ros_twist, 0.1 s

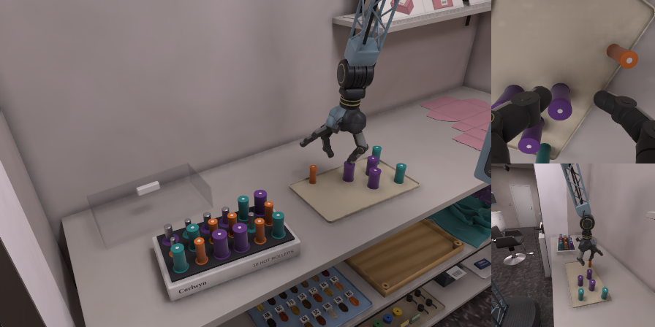R 742 -135 121, 7 3 -100, 93 35 7, 46, tips 0 -36 176, 30 124 157, 0 34 178, -30 125 157. Camera -17 663 750, 74 -43 -52, -53 -85 -5

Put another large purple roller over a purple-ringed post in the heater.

twist: {linear: {x: 0.008, y: -0.146, z: -0.063}, angular: {x: 0.00, y: 0.00, z: 0.00}}
gripper: {position: 0.047}
thumb: {thumb_x: 0.000, thumb_y: 0.000, thumb_z: 0.000}
index: {index_x: 0.000, index_y: 0.000, index_z: 0.000}
middle: {middle_x: 0.000, middle_y: 0.000, middle_z: 0.000}
ring: {ring_x: 0.000, ring_y: 0.000, ring_z: 0.000}
